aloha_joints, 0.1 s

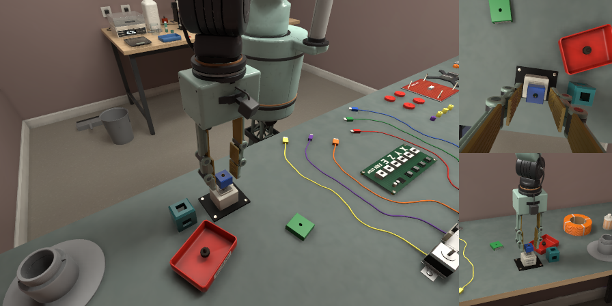R joints -42 43 120 -1 17 134, 519 437 103, 0 0 -100, 100 -2 0, 54. Torso joints 229. Camera 718 767 487, -42 -64 -64, -83 56 -1
[-0.731, 0.756, 2.095, -0.018, 0.292, 2.337, 0.31, 0.229]

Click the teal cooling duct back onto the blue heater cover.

[-0.731, 0.728, 2.095, -0.016, 0.319, 2.335, 0.31, 0.229]
